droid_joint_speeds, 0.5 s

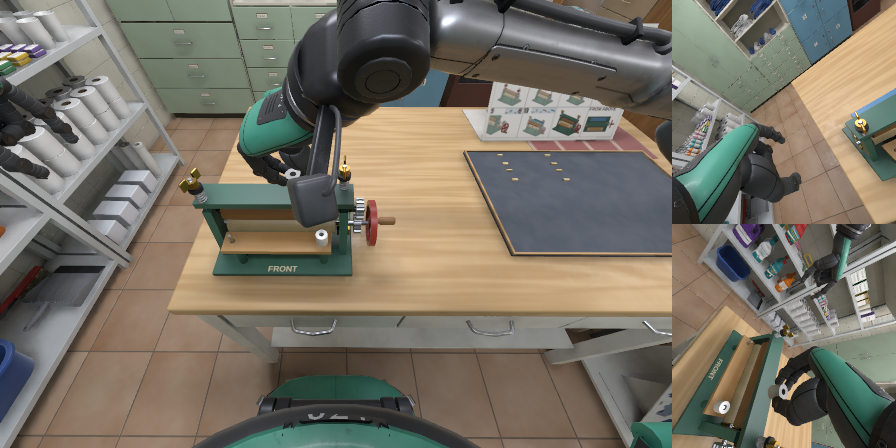R joints 99 31 -76 126 69 -73 15, 388 58 253, 36 -11 -93, 25 97 -1, 14, tips 15 32 124, 23 61 125, 5 61 125, -11 43 56, -22 42 51. L joints 58 116 -35 132 95 -60 34, 390 376 281, 0 0 -100, -100 -8 0, 24, tips 22 -28 125, 21 -99 125, 5 -36 72, -9 -33 67, -19 -33 62. Torso joints 241. Base. Head 0 46. Camera 134 0 484, 60 0 -80, 0 -100 0

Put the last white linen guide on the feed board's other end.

[0.04, -0.65, -0.07, -0.48, 0.03, 0.13, -0.19, 1.00, 0.000, 0.000, 0.000, 0.000, 0.000, 0.000, 0.000, 0.000, 0.000, 0.000, 0.000, 0.000, 0.000, 0.000, 0.000, 0.00, 0.00, 0.00, 0.00, 0.00, 0.00, 0.00, 0.75, 0.000, 0.000, 0.000, 0.000, 0.000, 0.000, 0.000, 0.000, 0.000, 0.000, 0.000, 0.000, 0.000, 0.000, 0.000, 0.000, 0.000, 0.000, 0.000, 0.00, 0.00]
